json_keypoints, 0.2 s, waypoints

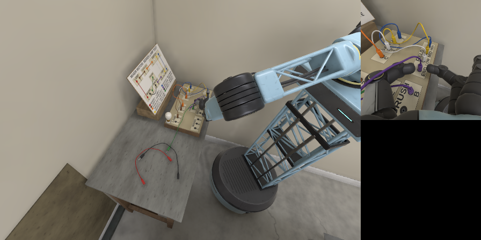R 380 -424 895, -26 -84 -47, -96 27 5, 25, tips 0 -25 158, 30 124 157, 0 23 160, -30 124 157. Base. Camera 820 333 1732, -20 -58 -79, -96 26 6
{"arm": {"points": [411.3, -323.5, 952.2, 401.3, -430.3, 894.0, 358.3, -418.2, 896.4], "thumb": [0.0, -25.2, 157.7], "index": [30.3, 123.9, 157.3], "middle": [0.0, 22.9, 160.5], "ring": [-30.3, 123.9, 157.4]}, "base": [0.0, 0.0, 0.000]}

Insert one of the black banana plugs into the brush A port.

{"arm": {"points": [423.3, -294.2, 972.6, 412.7, -400.1, 913.0, 371.0, -388.0, 914.9], "thumb": [0.0, -24.2, 157.7], "index": [30.3, 124.3, 157.1], "middle": [0.0, 21.9, 159.9], "ring": [-30.3, 124.4, 157.0]}}
